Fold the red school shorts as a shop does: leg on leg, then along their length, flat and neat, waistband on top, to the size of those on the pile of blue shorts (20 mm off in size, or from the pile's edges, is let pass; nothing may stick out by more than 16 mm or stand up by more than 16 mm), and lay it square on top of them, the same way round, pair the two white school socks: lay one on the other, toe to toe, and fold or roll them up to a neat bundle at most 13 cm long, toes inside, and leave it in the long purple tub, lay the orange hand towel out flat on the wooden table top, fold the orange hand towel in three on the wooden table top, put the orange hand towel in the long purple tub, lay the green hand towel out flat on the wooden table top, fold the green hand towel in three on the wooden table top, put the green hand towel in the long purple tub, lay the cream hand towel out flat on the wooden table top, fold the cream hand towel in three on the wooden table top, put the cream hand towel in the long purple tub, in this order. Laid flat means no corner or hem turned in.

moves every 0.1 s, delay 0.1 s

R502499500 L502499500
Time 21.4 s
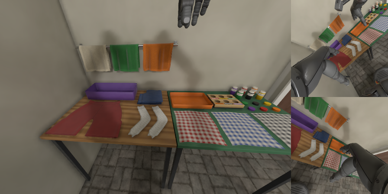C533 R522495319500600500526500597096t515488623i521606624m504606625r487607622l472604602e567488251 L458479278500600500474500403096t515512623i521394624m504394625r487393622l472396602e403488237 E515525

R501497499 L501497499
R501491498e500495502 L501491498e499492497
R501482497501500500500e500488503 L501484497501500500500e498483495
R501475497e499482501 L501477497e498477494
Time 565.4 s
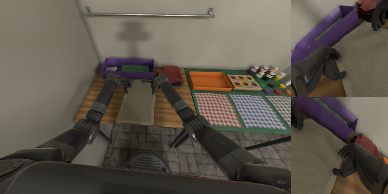C553 R515652383491600500502500600052t515514624i521580625m504581625r487581622l472583609e557608289 L466652385509600499484500401052t515487624i521420625m504419626r487419622l472417609e432616288 E505552

R500506499 L501506499
hold
hold
Rm500500501
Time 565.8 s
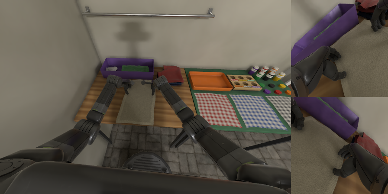C553 R515655383491600500502500600052t515513624i521580625m504580625r487581622l472583609e556608289 L466655385509600499484500401052t515487624i521420625m504419625r487419622l472417609e433616288 E505552

R501500499
hold
Rt500505500i500495500m500495500r500495500l500494500 Lt500495500i500505500m500505500r500505500l500505500
hold
Ri500495500m500495500r500495500l500494500 Li500505500m500505500r500505500l500505500
Rt500504500i500495500m500495500r500495500l500494500 Lt500496500i500505500m500505500r500505500l500505500
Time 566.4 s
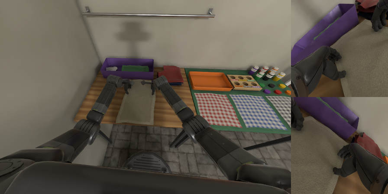C553 R515655383491600500502500600044t515517624i521576625m504576625r487576622l472577609e556608288 L466655385509600499484500401044t515483624i521424625m504423625r487424622l472422609e433616288 E505552

Rt500504500i500495500m500495500r500495500l500494500 Li500505500m500505500r500505500l500505500
Ri500495500m500495500r500495500l500494500 Lt500496500i500505500m500505500r500506500l500505500
Rt500504500i500495500m500496500r500495500l500495500 Lt499496500i500505500m500505500r500506500l500505500
Rt500504500i500495500m500496500r500495500l500495500 Li500505500m500505500r500506500l500505500
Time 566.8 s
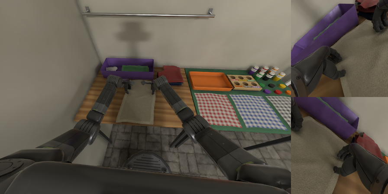C553 R515655383491600500502500600035t515521624i521570625m504570625r487570622l472570609e556608288 L466655385509600499484500401035t515480624i521430625m504429625r487431622l472428609e433616288 E505552

Rt500504500i500495500m500496500r500495500l500495500 Lt500496500i500505500m500504500r500506500l500505500
Rt500505500i500495500m500496500r500495500l500495500 Lt500496500i500505500m500504500r500506500l500505500
Rt499505500i500495500m500496501r500495500l500495500 Lt500496500i500505500m500504500r500506500l500505500
Rt499505500i500495500m500496501r500495500l500495500 Lt500495500i500505500m500504500r500506500l500505500
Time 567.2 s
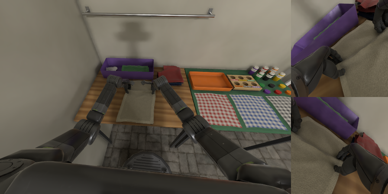C553 R515655383491600500502500600024t515526624i521564625m504566625r487564622l472564609e556608288 L466655385509600499484500401026t515476624i521436625m504434625r487438622l472435609e433616288 E505552

Rt500505500i500495500m500496500r500495500l501495500 Lt500495500i500505500m500504501r500506500l500505500
Rt500505500i500495500m500495500r500495500l501495500 Lt500495500i500505500m500504501r500506500l500505500
Rt500505500i500494500m500495500r500495500l500495500 Lt500495500i500506500m500504501r500506499l500505500
Rt500506500i500494500m500496500r500495500l500495500 Lt500495500i500506500m500505500r500506499l500505500
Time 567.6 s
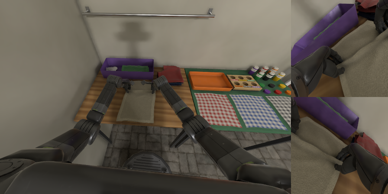C553 R515655383491600500502500600015t515530625i521560626m504561625r487558622l473558609e556608288 L466655385509600499484500401017t515472624i521441626m504439625r487444622l472440609e433616288 E505552

Rt500506500i500494500m500495500r500495500l500495500 Lt500495500i500506500m500505500r500506500l500506500
Rt500506499i499493499m500496500r500495500l500495500 Lt500494500i500506500m500505500r500505500l501506500
Rt500506499i499493499m500496500r500494500l500495500 Lt500494500i500507499m500505500r500504500l501506500
Rt500507499i500493498m500495500r500494500 Lt500493500i500507498m500505500l501505500
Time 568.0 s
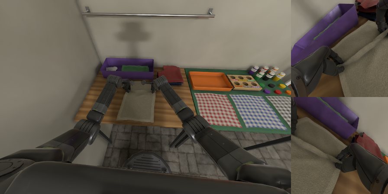C553 R515655383491600500502500600005t515534625i521553626m504555625r487551622l472551609e556608289 L466655385509600499484500401006t515468625i522448626m504445625r487452622l472448609e433616288 E505552

Rt500502499i500493498 Lt500492499m500505500
Ri500497499m500495500 Lt500496499i499503499m500506500
Rm500494499 Lm500506499
Rt500504499m500494499 Lt501485496i499508497m500503498
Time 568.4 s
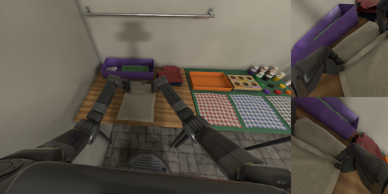C553 R515655383491600500502500600004t515532625i522552626m504552626r487547622l472549609e556608289 L466655385509600499484500401004t515468626i522449626m504449626r487453622l473451609e433616288 E505552

Rt500511497i499495498m500498499 Lt502472490i498514494m501505496
Rt502525492i498488495m501496497 Lt504460482i497520490m501508494
Rt504536484i498481491m501492495 Lt505458480i497522489m501510494
Rt505538482i498479491m501491495 Lm501510495
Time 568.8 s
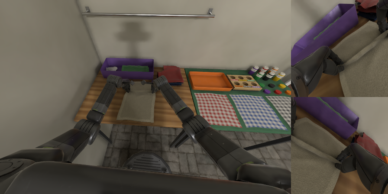C553 R515655383491600500502500600002t515534625i520551626m504551625r487547622l472549609e556608289 L466655385509600499484500401002t515466625i521449626m504448625r487453622l473451609e433616288 E505552

Ri499479490
Rm500490495
Rt505538482i498479490m500489495
hold
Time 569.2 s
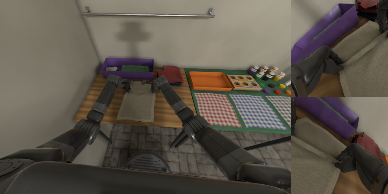C553 R515655383491600500502500600002t515535625i521551626m504551625r487547622l472549609e556608289 L466655385509600499484500401002t515465625i521449626m504448626r487453622l473451609e433616288 E505552

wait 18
R500497497 L500497498
R500493495 L500493496
R500490494t505538481i497478489m501488494 L500490494
R500488494501500500500 L499488493
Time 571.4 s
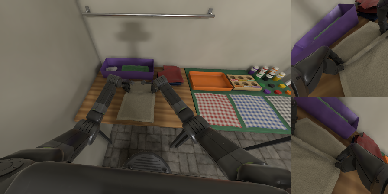C553 R515654382491600500502500600001t515535625i521551626m504552626r487547622l472549609e557609287 L466654384509600499484500401002t515465625i521449626m504448626r487453622l473451609e432616287 E505552

R500487493 L499487492501500500500
R500486492501500500500 L499486492
R500485491502500500500 L500486492501500500500
R500486490 L500486491502500500500
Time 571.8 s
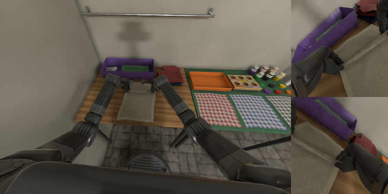C553 R515649380491600501502499600001t515535625i522551626m502552626r487547622l472549609e558610286 L465649382509600500484501401002t515465625i521449626m504448626r487453622l473451609e431617286 E505552

R500485489502500500500 L500485489
R500484489502500500500 L499484488502500500500
R499484488502500500500e508503496 L499483488502500499500
R499484487502500500500e513500498 L499485487502500499500
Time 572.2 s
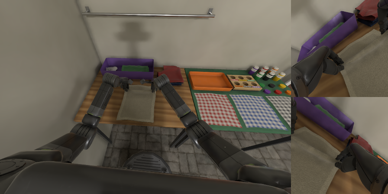C553 R514643375491600504502496600001t515535625i522551626m502552626r487547622l472549609e561613283 L465643377509600503485504401002t515465625i521448626m504448626r487453622l473451609e428619282 E505552

R499484486503500500500e516499499 L500484487503500500500
R500483486503500500500e514500497 L500483486503500500500
R499482484504499500500e510503495 L499482485504500499500
R498480483505499500500e512501496 L498480484505501499500
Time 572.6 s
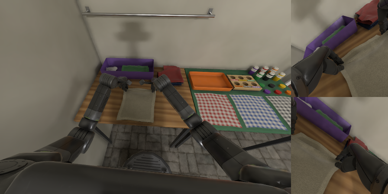C553 R514636370491599509502492600001t515535625i522551626m502552626r487547622l472549609e566613282 L465636372510599507485508402002t515465625i521448626m504448626r487453622l473451609e426620279 E505552

R498480481506500500500e516499497 L498480482506501499500
R499480481506500500500e515500496 L498480481506500499500
R499483480507500500500e510505492 L498483480507500499500
R498486479507500500500 L498485479507500499500
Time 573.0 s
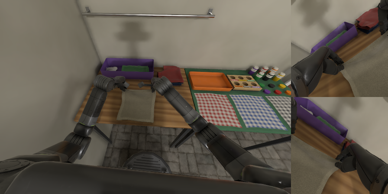C553 R513629364492598516502484599001t515535625i522551626m502552626r487547622l472549609e571613281 L464630367511598514484516403002t515465625i521448626m504447626r487453622l473451609e423622274 E505552

R498491478508500500500 L498490479508500499500
R498496478508500500500 L498495478508500499500
R498502477509501500500 L498502477509499498500
R498506476510501500500e503516472 L498506477510499498500
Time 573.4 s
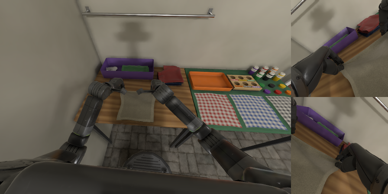C553 R512625356492596527502473596001t515536625i522551626m502552626r487547622l472549609e574617275 L463625359513596525485527405002t515464625i522448626m504447626r487453622l473451609e420625264 E505552

R498510475511501500500 L497510476510499498500
R498512475511501500500 L497512475510499498500
R498513477510502501500 L498513476510498498500
R498513478509502501500 L498513478509498498500
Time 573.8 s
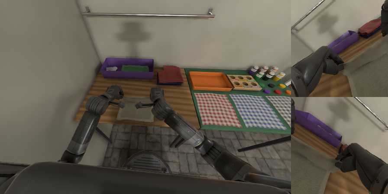C553 R511629345492590543503457590001t515536625i522552626m502552626r487547622l472549609e576625260 L461629349515590540488542410002t515464625i522448626m504447626r487453622l473451609e418628241 E505552

R498513480508501500500 L498513480508499498500
R498514481507501500500 L498514482507499499500
R498515483506501500500 L499514484507499499500
R499515484506501500500 L499515485506499499500
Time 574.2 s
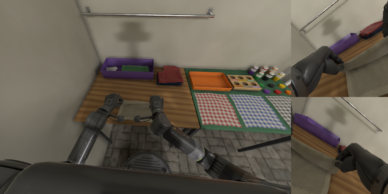C553 R510635337493584553505447585001t515536625i522552626m502552626r487547622l472549609e577628249 L460635341516585551490553415001t515464625i522448626m504447626r487453622l473451609e420627225 E505552

R499516485505501500500 L499516485505499499500
R499515486505501500500 L499515486504499499500
R499514487504501500500e504501486 L499514488504499499500
R499514488504500500500 L499513489504499499500
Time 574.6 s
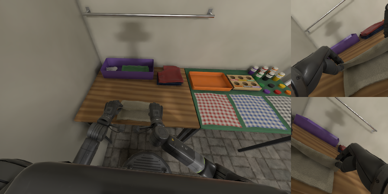C553 R509640332493581559506442581001t515536625i522552626m502552626r487547622l472549609e578629243 L460640336517581556492558419001t515464625i522448626m504447626r487453622l473451609e423626216 E505552

R500514489503500500500 L499513489503500499500
R499512489503500501500 L499512489503500500500t505462481
R499511490502500500500 L499511490503500500500
R500510491502500500500 L500510491
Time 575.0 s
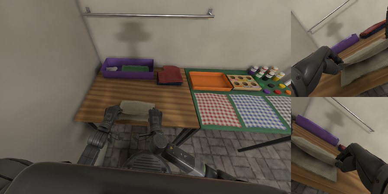C553 R508646327493577563507438578001t515536625i522552626m502552626r487547622l472549609e579629238 L459645331518578561493562422001t515464625i522448626m504447626r487453622l473451609e425624209 E505552

R500510492502500500500 L500509492502500500500
R500509492502500500500 L500509493502500500500
R499508493i496477489 L499508493
R499506494501500500500 L499506494501500500500
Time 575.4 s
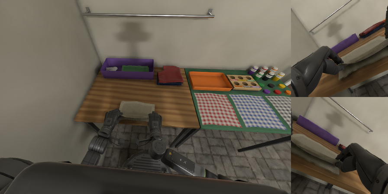C552 R508650323493575565506435576001t515536625i522552626m502552626r487547622l472549609e579629234 L459650327518575563493565424001t515464625i522448626m504447626r487453622l473451609e428622204 E505552

R500504497 L500504497
hold
hold
R500499501
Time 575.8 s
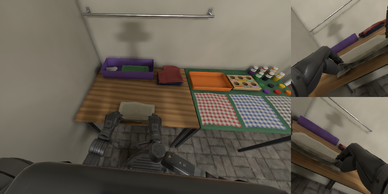C552 R508651322493575566506434575001t515536625i522552626m502552626r487547622l472549609e579629233 L459651326518575564493566425001t515464625i522448626m504447626r487453622l473451609e429621203 E505552

hold
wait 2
R500501502 L500501502
hold
hold
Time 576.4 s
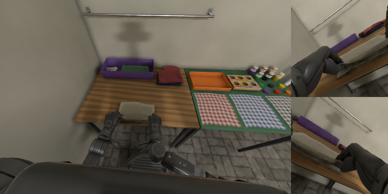C552 R508651322493575566506434575001t515536625i522552626m502552626r487547622l472549609e579629233 L459651326518575564493566425001t515464625i522448626m504447626r487453622l473451609e429621203 E505552

hold
R501499501t504537482
Rt503529487i498484492m502493495r500503500l499503500 L500499501t503471486i498517492m500507495r500497500l499496500
R501498501t501511496i499501499m501503498r500510500l499510501 L500498500t501489495i499502498m500497498r500493500l499491500
R500498501t501495500i501510500m501510499r500513500l500517501 Lt500505499i500490500m500490499r499485500l499485500
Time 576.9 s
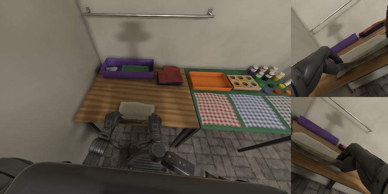C552 R508651322493575566506434575002t514537624i517554626m503554626r487550622l471553609e579629234 L459651326518575564493566425002t514463624i520446626m504445626r487450621l472448609e429621203 E505552

R500498500t501492500i504511499m501511499l500512500 L500498500t501508500i501490499m500490500r500489500l500489500
R500498500t500490501i502510499m501510500r500508500l501505499 L500497500t501509501i501489499m500491500r501491500
R500498499t500494500i501505499m501504500r500506500l501503499 L500497499i500494499m500496500r501495500l501495500
R500498499t500498500i500501500 L500498499t500501500i500498500m500499500
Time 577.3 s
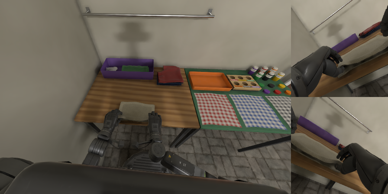C552 R508650322493575566507434575021t515529624i521565625m504565625r487562622l472564609e579630233 L458651325518575564493566425020t515471624i521436625m504435625r487438621l472437609e429621203 E505552

R500498497m500499500 L500498498i500501500m500501500l500497500
R500497495t500501500 L500497496
R500497494 L500497494
R500497494 L500497494
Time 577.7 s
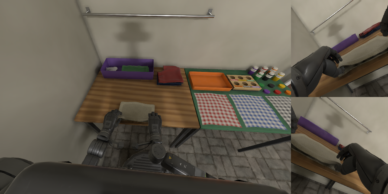C552 R507649320493575566506434575021t515529624i521564625m504565625r487565622l473567609e579629232 L458650323518575564493566425020t515471624i521435625m504435625r488436621l472433609e428620200 E505552

R500497494 L500496494
R500496495 L500495495
R500494497e501500500 L500494496
R500492497e501500501 L500492497
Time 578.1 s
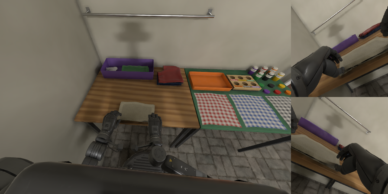C552 R507648317493575566507434575020t515529624i521564625m504565625r487565622l473567609e580629231 L458648321518575564493566425020t515471624i521435625m504435625r488436621l472433609e428619199 E505552

R500490498 L500490498
R500488498 L500488498
R500486498 L500487498
R500486498 L500487498
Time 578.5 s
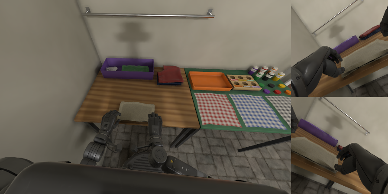C552 R507643316493575566507434575020t515529624i521564625m504565625r487565622l473567609e580629230 L458643320518575564493566425020t515471624i521435625m504435625r488436621l472433609e427617197 E505552

R500491499 L500491500
L500496501
hold
hold
hold
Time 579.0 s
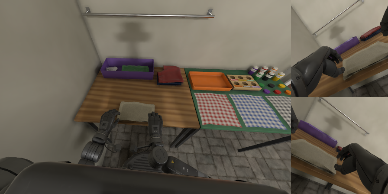C552 R507641315493575566507434575020t515529624i521564625m504565625r487565622l473567609e580629230 L458641319518575564493566425020t515471624i521435625m504435625r488436621l472433609e426617196 E505552

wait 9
R500501503t500494500i500506500m500506500r500506500l500507500 L501501502t500506500i500494500m500494500r500493500l500494500
R499503505t500488500i500512500m500512500r500510500l500512500 L502502504t500512500i500488500m500488500r500489500l500488500
R499504506t500483500i500516500m500515500r500514500l501514500 L502504505t500516500i500484500m500485500r500485500l500485500
R498505507t500482500i500517500m500516500r500517500l500517500 L502505505t500518500i500483500m500484500r500486501l500483499
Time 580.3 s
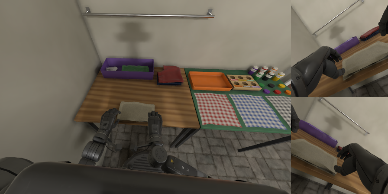C552 R507642317493575566506434575036t515522624i521573625m504573625r487572622l472575609e579629231 L458641320518575564493566425036t515479624i521427625m504427625r488427621l472424610e427617197 E505552

R498506507t500486500i500513500m500513500r500513500l501510500 L502506505t500514500i500487500m500487500r500486500l501490500
R498508506t500492500r500509500 L502507505
R499510504l500502499 L502509503
R500512503499500500500l499502500 L502511502499500500500t500501500l500498499
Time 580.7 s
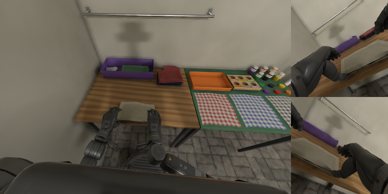C552 R506645319493575566507434575067t515506624i521588625m504588625r487588622l473588609e578630232 L459644322518575564493566425067t515494624i521412625m504412625r487412622l473411609e428619199 E505552

R500513501496501500500l500501500 L501513501495500501500
R500514500493501499500e498500502 L501514501491499501500
R500515500493501499500l500501500 L500514501491499502500l499497499
R500515501494500500500 L500515501492499502500
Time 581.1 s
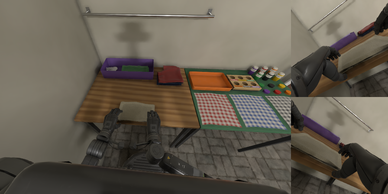C552 R506651319495579561507440580068t515505624i521588625m504588625r487589622l473590609e577630233 L459651322516581557493558419068t515495624i521412625m504412625r487411622l473412610e428620201 E505552

R500514501 L500514501495500501500
R501512500 L501512501
R501511500 L501510501
R501510501 L500510501
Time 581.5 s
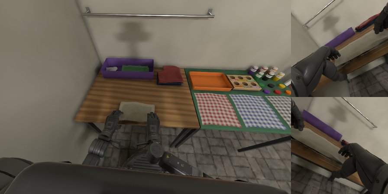C552 R506656319494581558507442581068t515505624i521588625m504588625r487589622l473590609e577630232 L459656322515583553493555417068t515495624i521412625m504412625r487411622l473412609e428621202 E505552

R500508501 L500508501
R500506501 L500506501
hold
hold
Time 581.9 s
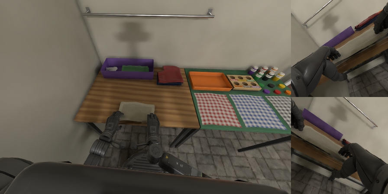C552 R506659319494581558507442581069t515505624i521588625m504589625r487589622l473590609e576630232 L459659322515583554493555417068t515495624i521411625m504411625r487411622l473412609e429621202 E505552

hold
R500502499503500500500 L500502499504500500500
R500504498507500499500 L500504498508500499500
R500505497510500499500m500499500 L500505496510500499500
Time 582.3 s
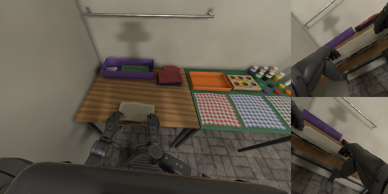C552 R506660318495578562507438578069t515505624i521589625m504590625r487589622l473590609e576630231 L459660321516580558493560420069t515495624i521411625m504411625r487411622l473412609e431621201 E505552

R500504497510500499500 L500505496510500499500
R500504497510500499500m500498500r500500499 L500505496510500499500
R500504497509500499500 L500504497510500499500m499502500
R500504497510500500500m500498500 L500504497510500499500
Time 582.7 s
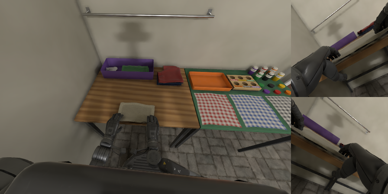C552 R506661317496568573505427569069t515505624i521589625m504589625r487589621l473590609e576630231 L459661320517570569494571430069t515495624i521411625m504411625r487411622l473412609e436620198 E505552

R500504497510500500500 L500504497510500499500i500501500
R500504497510500499500m500498500 L500504497510499499500m500502500
R500503497509501499500i500499500 L500504497510499500500
R499503497509500499500 L500504497511500499500i499501500
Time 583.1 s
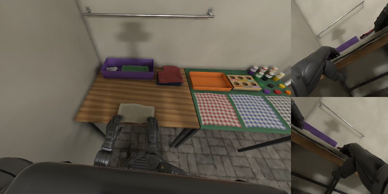C552 R506662316496558581505419559069t515505624i521589625m504589625r487589621l473590609e575631231 L459662319517560578495579440069t515495624i521411625m503411625r487411622l473412609e439620198 E505552

R499503497510500499500m500498500 L499504497510500499500
R500504497510500499500 L500504497510500499500
R500504497510500499500m500498500 L500503497510500499500m501502500
R500504497509500499500 L500503497510500499500i500502501e497505508
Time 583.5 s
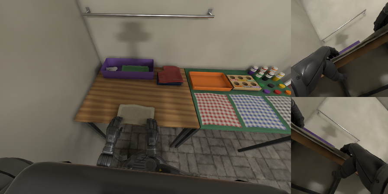C552 R505663315497547588504412547069t515505624i521589625m504589625r487589621l473590609e573631233 L459663318518548586496588452069t515495624i520411625m504411625r487411622l473411609e442622200 E505552

R500503496509500500500 L500504496510500499500e492505509
R500503497509500500500m500498500 L499504496510500499500e489505511
R500503498509500499500r500499501 L499503497510500499500i501501500m500502500e490505512
R500502499506500499500 L500502499506500500500
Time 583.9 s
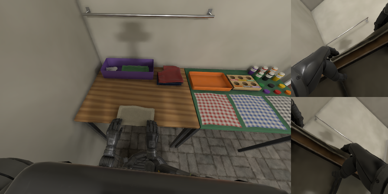C552 R505664313497534594503406534068t515505624i521589625m504588625r487589621l473590609e570632235 L458664316518534592498594466068t515495624i521412626m504412625r488411622l473411609e440624204 E505552

R500501499m500498500
R500500500i500499501 L501500500
hold
Li500501499
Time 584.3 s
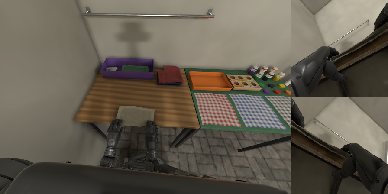C552 R505664313497530595502405530069t515505624i521589626m504588625r487589622l473590609e568632236 L458664316518531593497595469068t515495624i521412626m504412625r488411622l473411609e439625206 E505552

R501499501t500504500i500497500m500495500r500497500l500497500 L500499501t500496500i500502500m500505500r500504500l500502500
R501497500t500505500i500498499r500496500l500496500 L500497500t500495500i500504500r500505500l500503500
R501495500t500505500m500495500r500496500l500497500 L500495500t500495500i500506500m500505500r500505500l499502500e493498497
R500495500t500504500i500497500m500495500r500496500l499500499 L500494499t500495500m500505500r500505500l499499499e490498497
R500495500t500504500i500495500m500495500r500495500l499502499 L500494500t500495500i500505500m500505500r500505500l499497498e491498498
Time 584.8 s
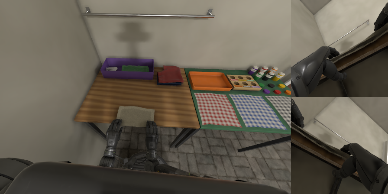C552 R505663313497531595502405531062t515509624i521586625m504585626r487586622l474584611e569632235 L458663315518531593497595469061t515491624i521415626m504415626r488415622l474417611e438624205 E505552

R500495500t500504500i500495500m500495500r500495500l499503498 L500495500501500500500i500505500m500505500r500505500l499496498e493498499
R500496500t500504500i500495500m500494500r500495500l499508498 L500496500t500496500i500505500m500505500r500505500l499492498e493499500
R500497500501500500500t500504500i500495500m500494499r500495500 L500497500t500496500i500505500m500506500r500505500e493499500
R500496500t500504500i500495500m500494499r500495500 L501496500t500496500i500505500m500506500r500505500e493499499
